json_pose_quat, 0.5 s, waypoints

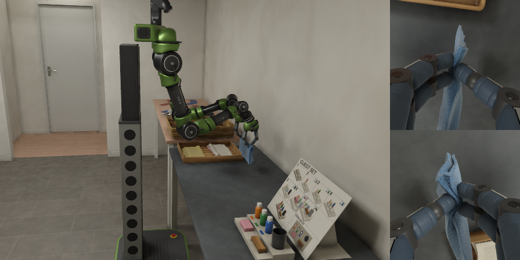R 580 -101 1010, 0 1 -100, -99 11 0, 0, tips 0 -8 146, 12 10 147, -12 9 147. L 581 97 1010, 1 0 -100, 100 7 1, 0, tips 0 8 146, 12 -9 147, -12 -9 147. Base. Camera -21 -1920 1632, 14 95 -28, 99 -14 3
{"right": {"position": [0.580, -0.101, 1.010], "rotation": [0.001, -0.668, 0.744, 0.003], "gripper": 0.000, "thumb": [0.000, -0.008, 0.146], "index": [0.012, 0.010, 0.147], "middle": [-0.012, 0.009, 0.147]}, "left": {"position": [0.581, 0.097, 1.010], "rotation": [0.002, 0.682, 0.732, 0.005], "gripper": 0.000, "thumb": [0.000, 0.008, 0.146], "index": [0.012, -0.009, 0.147], "middle": [-0.012, -0.009, 0.147]}, "base": [0.000, 0.000, 0.000]}

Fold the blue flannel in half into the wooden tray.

{"right": {"position": [0.578, -0.101, 1.013], "rotation": [0.000, -0.668, 0.744, 0.003], "thumb": [0.000, 0.016, 0.133], "index": [0.012, -0.009, 0.138], "middle": [-0.012, -0.009, 0.139]}, "left": {"position": [0.579, 0.097, 1.013], "rotation": [0.001, 0.682, 0.732, 0.004], "thumb": [0.000, -0.016, 0.133], "index": [0.012, 0.011, 0.138], "middle": [-0.012, 0.010, 0.138]}}
